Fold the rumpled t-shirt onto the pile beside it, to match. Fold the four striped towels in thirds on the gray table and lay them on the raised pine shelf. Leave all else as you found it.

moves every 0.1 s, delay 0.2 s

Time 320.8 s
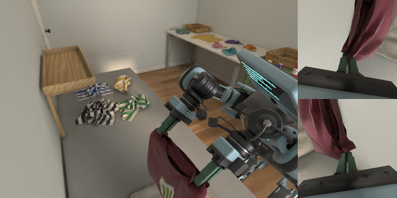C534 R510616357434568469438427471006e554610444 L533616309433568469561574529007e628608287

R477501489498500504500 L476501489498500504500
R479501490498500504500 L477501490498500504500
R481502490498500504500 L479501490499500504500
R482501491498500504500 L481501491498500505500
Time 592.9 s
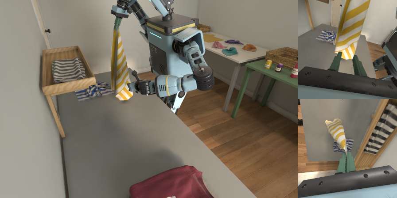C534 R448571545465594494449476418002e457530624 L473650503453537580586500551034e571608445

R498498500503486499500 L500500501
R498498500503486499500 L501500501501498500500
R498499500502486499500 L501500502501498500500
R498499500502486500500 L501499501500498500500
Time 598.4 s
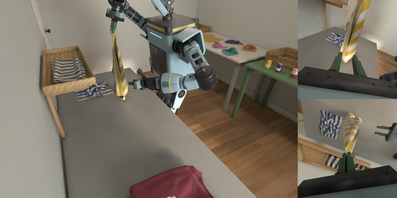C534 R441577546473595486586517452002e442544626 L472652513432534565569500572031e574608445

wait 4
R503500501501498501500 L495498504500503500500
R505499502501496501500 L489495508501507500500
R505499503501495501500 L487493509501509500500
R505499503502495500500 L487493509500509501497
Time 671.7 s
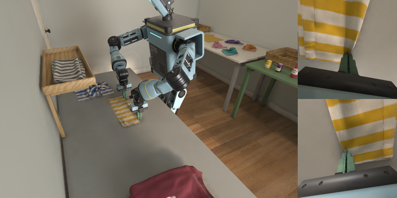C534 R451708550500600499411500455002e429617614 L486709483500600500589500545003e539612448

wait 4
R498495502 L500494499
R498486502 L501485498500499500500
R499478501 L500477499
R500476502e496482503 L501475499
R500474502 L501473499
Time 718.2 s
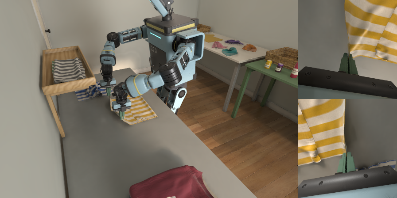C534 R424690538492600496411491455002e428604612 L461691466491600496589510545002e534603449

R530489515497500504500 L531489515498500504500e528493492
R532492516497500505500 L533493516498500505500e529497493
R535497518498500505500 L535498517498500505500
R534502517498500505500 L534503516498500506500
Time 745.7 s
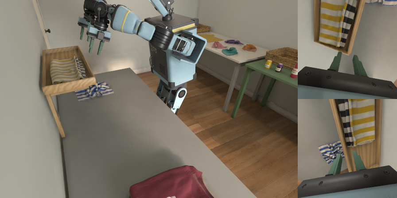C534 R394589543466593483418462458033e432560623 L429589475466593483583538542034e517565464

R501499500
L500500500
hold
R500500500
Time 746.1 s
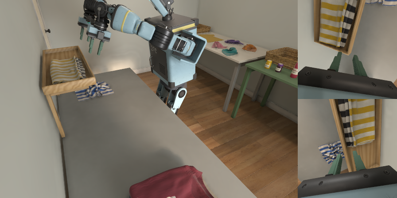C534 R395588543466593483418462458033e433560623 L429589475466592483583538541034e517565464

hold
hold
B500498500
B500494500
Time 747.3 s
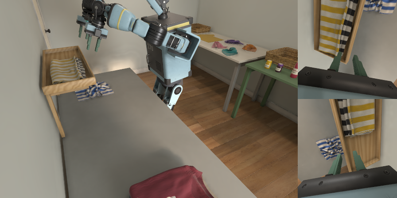C534 R386588559466593483418462458033e424560639 L421589492466593483583538541034e508565481

B500471500
B500475500
B500481500
B500488500
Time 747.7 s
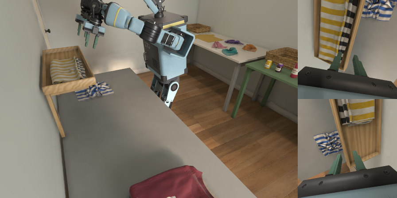C534 R380588571466593483418462458033e418560651 L415589504466593483583538541034e503565492

B500494500
hold
hold
hold
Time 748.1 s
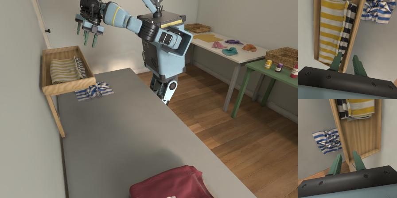C534 R379588574466593483418462458033e417560654 L414589507466593483583538541034e501564496

hold
hold
R508513509501500498500 L505513512501500498500
R516526518501500497503 L511526524501500497503
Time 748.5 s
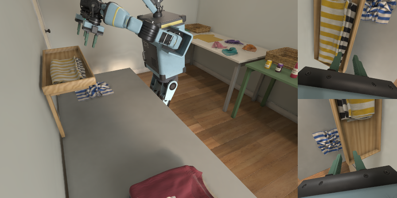C534 R379588574466593483418462458033e417560654 L414589507466592483583538541034e501565495

R518532523501500496500 L513532530501500496500
R518530523502500496500 L512530530502500497500
R518531522502500496500e495510523 L512531528502500496500
R516532520502500496500e495510522 L512532526502500496500
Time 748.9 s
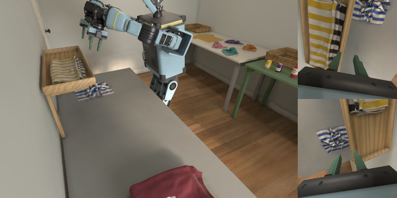C534 R386600583471594485416467457036e413565665 L418601518470594485584533542037e501569494

R514531519502500496500e496512520 L510531527502500496500e494508501
R513534519502500496503e495515518 L509533527502500496503e492509502
R511530519501500497500 L507530526502500497500e492509504
R509533518502500496500 L506533524502500496500e490513504
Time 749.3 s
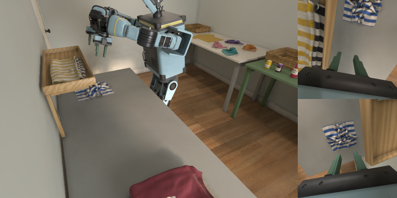C534 R392614591475596488414472456039e411570674 L422614530475596487586528543040e499573494

R507532516502500496500 L505532523502500496500e488513505
R504533515502500496500 L503534522502500496500e487514506
R502533514502498496500 L502533521502500496500
R501532514502497497500 L501531521502500497500
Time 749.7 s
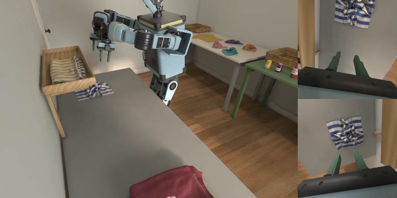C534 R395629598481598490413478456039e410577680 L424629540481598490587521544040e493579496

R501534513502496497500 L501534521502500497500
R500534513502495497500 L501534521502500497500
R500534513502495497500 L500533520502500497500
R499533513502495497500e500513508 L500534520502500497500e488515512
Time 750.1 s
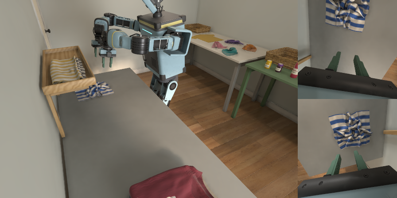C534 R395643604486599492415484450039e409584684 L425643549486599493588516545040e488586500

R500534513502495497500 L500534519501501497500
R499534513502496497500 L499533519501500497500
R499535513502496497500 L500535519502500497500
R498534512502495497500 L499535518502500497500
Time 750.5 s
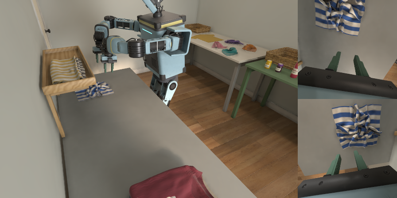C534 R395658609491599495418489444039e409591687 L424658557490599495589511545040e482593505

R498534512502495497500 L498535517502500497500
R498535512502495497500e501514502 L497535517502500497500
R497535512501496497500e501513501 L497535517502500497500
R497535512502496497500e501514501 L497535517501500497500
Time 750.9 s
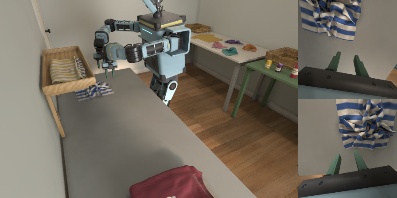C534 R394673615496600497422495438039e409598689 L423673564495600498589505545040e478603512

R497537513502495497500e500516499 L496536516501500497500
R496534511502495498500 L495533515502500498500
R497520507 L497521509
R499506502 L499507502500500500500
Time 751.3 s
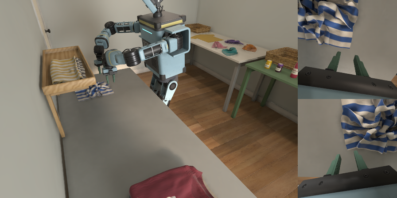C534 R392688620500600500426500433039e409604688 L422688571500600500589500545040e474612520

hold
L501500500
hold
hold
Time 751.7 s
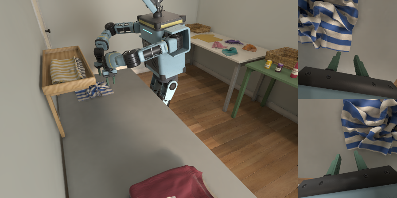C534 R392690620500600500426500432039e409605688 L421690572500600500589500545040e474614521

R500500499
R499501499 L499500499
hold
hold
hold
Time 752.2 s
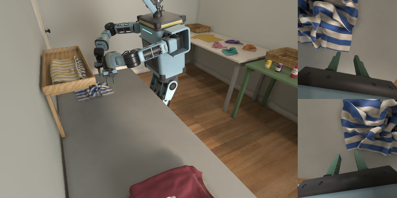C534 R392690620500600500426500432039e409605688 L421690572500600500589500545040e474614521

R500512497500499499500 L502514499500499500500
R499525494 L503527497500498500500e502512503
R499530495500498500500 L503531497500497499500e502514504
R498525496 L500525497500497500500e502513504
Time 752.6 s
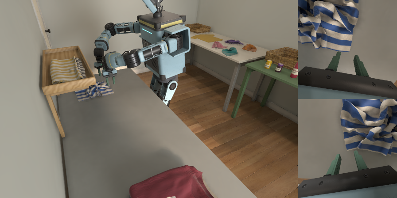C534 R392694619501600500427500432039e409608685 L422694571500600500589500546040e475617522

R499522498 L501523499500498500500e502513505
R500520499 L500520500
R500517500 L500518500
R501516501 L500515500
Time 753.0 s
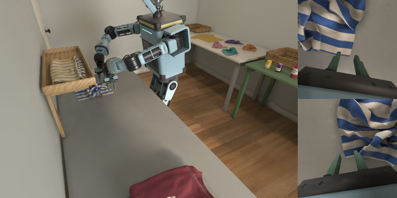C534 R391704618500600500428500431039e409613682 L422705570500600500587500549040e475622524

R500509500 L500509500
R501505501500500499500
hold
hold
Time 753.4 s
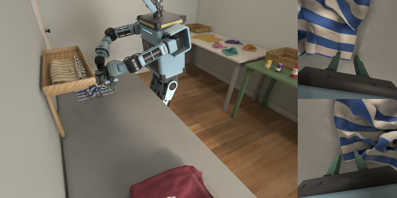C534 R391708618499600500428499431039e410615681 L422709570500600500587500549040e476624525

R500503500500500499495 L500502500501500499495
R500502500501500499489 L499502499501500499489
R499502500 L498502499
R499502500500500499491 L499502499500500500490
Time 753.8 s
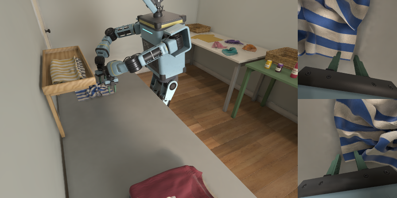C534 R391708617500600499428499431029e410615681 L422709570500600500587500549030e475624525

R499502499 L498502498500500500490
R499502499501500499496 L499502498500500499497
R499502499 L498502498
R499502499500500500494 L498502498500500499494
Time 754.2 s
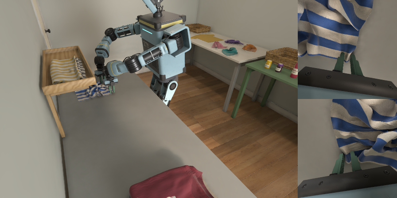C534 R390708617500600499428499431016e410615680 L421709570499600500587501549016e475624525

R498502499
R499502499500500499497 L499502499500500500497
R499502499 L498502498
R499502500500500500505 L499502499501500500504
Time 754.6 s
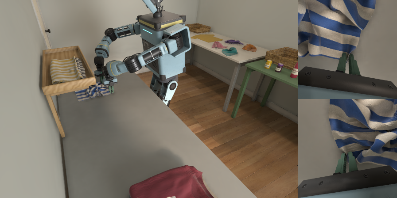C534 R390708616500600499428499431003e410616680 L420709570500600500587500549005e475624526

R499502500 L499502499
hold
hold
R500502500501500499495 L500502499500500499495
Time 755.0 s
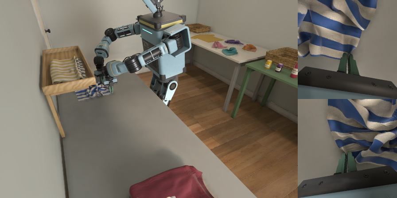C534 R389708616500600499428499431006e410616680 L420709569500600501587500549006e475624526

hold
hold
hold
hold
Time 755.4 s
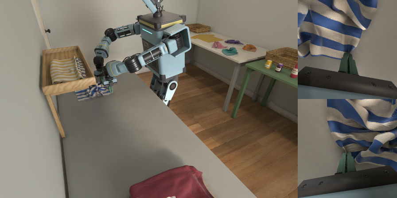C534 R389708616500600500428500431002e410616679 L420709569500600501587500549002e475624526

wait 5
R505494503500502500500 L505494499
R511486506500504500500 L511486498499501500500
R513479508500506500500 L513479497499502501500
R514477508500506500500e500484515 L515478497500502500500e503483483
R514477507500506500500 L516477497500502499500
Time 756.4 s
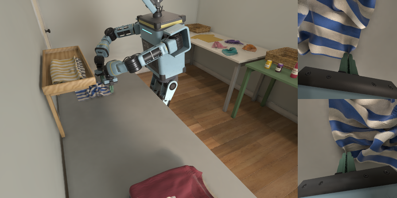C534 R392705618500600500425500434002e410613684 L422705569500600500588500548002e476621521

R515476507500505500500 L516476496500502499500
R516474507500505500500 L518473495500501500500
R518471505500504500500 L520471494499501501500
R521469504500503501500 L522469494
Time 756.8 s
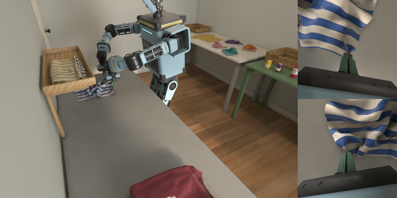C534 R398694621499600500420499440002e410606691 L429695567500600500589500546002e479614513

R522467503500504501500 L524466492
R522466501499504500500e502483509 L524465491500500500500e513476479
R522465499499504500500e501482506 L524464490499500501500
R521465497500503501500 L522464489
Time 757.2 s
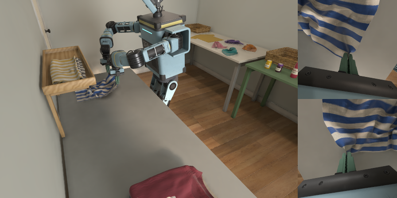C534 R407680622498600499417498445002e411600696 L439681565498600499589502545002e484605504

R518465496500503501500 L520464488
R514464495500503501500 L517464487500500501500
R513464495499503501500 L515464487499500501500
R512464494499502501500 L514464486499500501500
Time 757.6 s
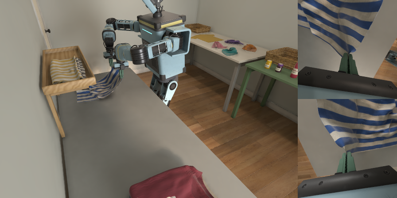C534 R416665621496600498414496449002e411593697 L448665560497600498589504545002e491595496

R512463493499502501500e500479494 L514462485499500501500e519476487
R511462492500502501500 L514462485499500501500e520476488
R511462491499502502500 L513462484499500501500e521478489
R510463491 L512463484499500502500e522480489
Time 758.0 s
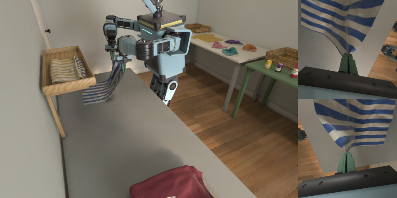C534 R421649618494600497413493452002e411585695 L455649554494600497589507545002e499586490

R508464491499502501500 L511464485
R507464491499502501500 L509465486499500501500
R506465491499502502500 L507465486499500502500
R504466490 L506466486499500502500
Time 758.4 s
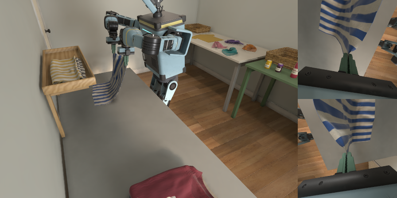C534 R426632615492600495412491454002e412576691 L460632548492600496589509545002e508578486

R503467490499501502500 L505467486499500502500
R502469490499500502500e505480490 L504468486499500502500
R501469490499500502500 L503468486498500502500
R500469490499500502500 L502469487498500502500
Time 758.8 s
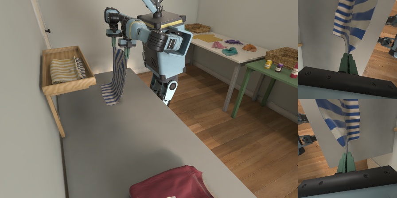C534 R428618611489599494411487455002e413568687 L463618542489599495588513545002e516573484

R499470490499500502500 L500470487e512486500
R498470489499500503500 L499470487499500502500e511488500
R498470489 L499470486e509491500
R497471489499500502500 L498471487499500502500e507491501
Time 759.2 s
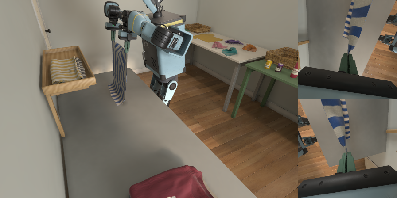C534 R428604606486599493412484455002e415561683 L463604536486599493588515545002e521567484

R496472489499500502500 L497472487498500503500
R495472488499500503500 L496472487
R494475489499501503500 L495474488499500502500e505488504
R496485493 L496485493e505490503
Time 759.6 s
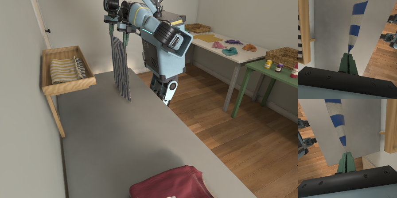C534 R427592602483598491413481455002e418556678 L463592530483598491587520544002e523563485

hold
L499500500
R499500500
hold
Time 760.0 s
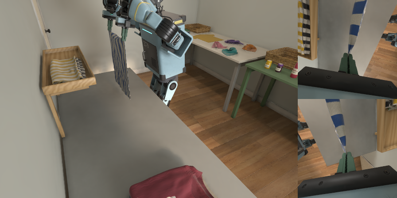C534 R425586599481598491413479456002e418554676 L462586528482598491587521544002e525561485

hold
hold
hold
R500500501
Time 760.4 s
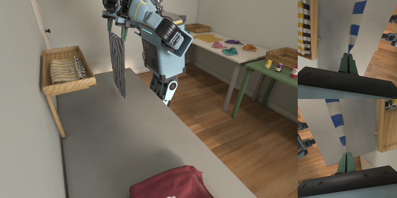C534 R425586599481598491413479456002e418554676 L462586528482598491587521544002e525561485

hold
hold
hold
hold
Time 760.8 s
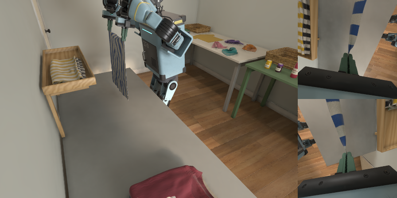C534 R425586599481598491413479456002e418554676 L462586528482598491587521544002e525561485

hold
hold
hold
hold
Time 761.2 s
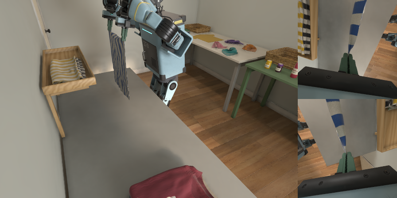C534 R425586599481598491413479456002e418554676 L462586528482598491587521544002e525561485

hold
hold
hold
hold
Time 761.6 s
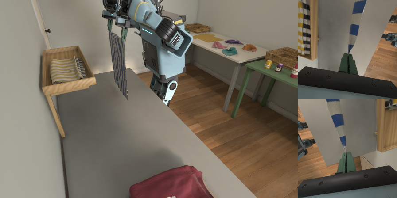C534 R425586599481598491413479456002e418554676 L462586528482598491587521544002e525561485

hold
hold
hold
hold
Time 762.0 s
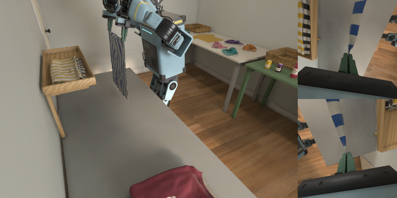C534 R425586599481598491413479456002e418554676 L462586528482598491587521544002e525561485

hold
hold
hold
hold
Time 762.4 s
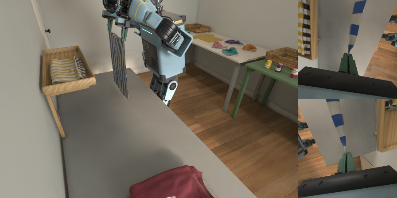C534 R425586599481598491413479456002e418554676 L462586528482598491587521544002e525561485

hold
R497499499 L498499498499500501500
R494499497499500501500 L495498497
R492499496 L493498496499500501500
R490500496 L491499495499500502500
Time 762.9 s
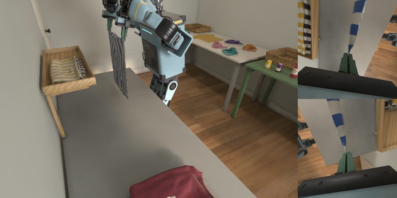C534 R424586599481598490413479456002e418554676 L461586527481598490587522544002e524561486

R488500495500500502500 L489500494
R487500493499500503500 L486500493499501502500
R484500492499500503500e500500497 L484501492499501502500
R481501491499500502500e500500496 L481501491499500503500
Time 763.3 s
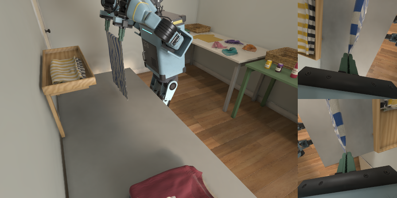C534 R419586596479597489413476456002e418555674 L456586524479597489587524543002e523561486

R479501490499500502500 L479501490499500503500
R478502489499500502500 L478501489499500502500
R477501488498500503500 L477501489499500502500
R477501488498500503500 L476501489499500503500
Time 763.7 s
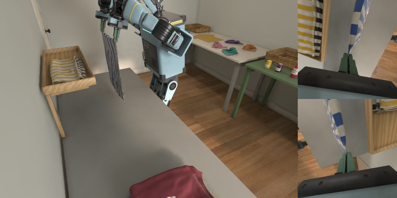C534 R411586592476596488414473457002e417556672 L448586520476596488586527543002e519562487

R477501489499500503500 L477501489499500503500
R478501489499500503500 L478501490498500503500
R480502490 L479502490e492499504
R482502491499500502500e500501493 L480502491499500503500
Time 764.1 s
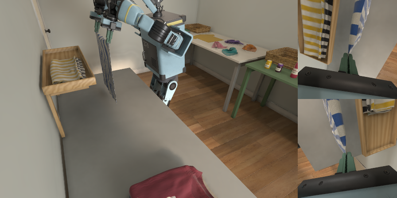C534 R401586587473595486415469457002e416557668 L438586515472595486585531542002e514563488

R483502492499500503500e500500495 L484501492499500503500
R487500494498500503500e500500497 L487501494499500503500
R490504495 L490504495
R491502495 L491502496
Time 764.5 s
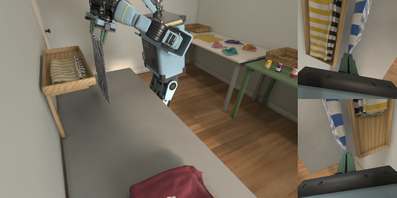C534 R394588584470594485416466458002e416558665 L431588512470594485584534542002e512564489

R492505496 L492504497
R494506497 L493506497
R495506498 L495506497
R497507498 L497507498
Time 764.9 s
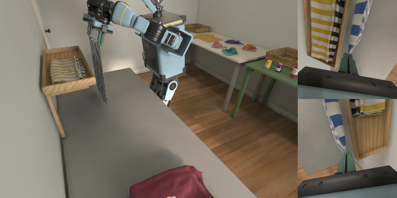C534 R390589582470594484416466458002e416559663 L427589510469594485584535542002e510564490

R499508499 L499508499
R501509501501500499500 L501509500500500499500
R502511502 L502511501
R503513502 L503513502501500499500
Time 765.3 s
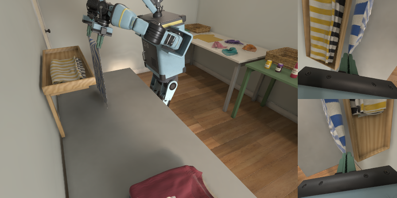C534 R390593582470594485416466458002e415561663 L426593509469594484584534542002e509566489

R505513502500500499500 L505513503501500498500
R508512503501500498500 L508512504501500498500
R511512505501499497500 L511512505501500498500
R512513506501500497500 L513513505501500498500
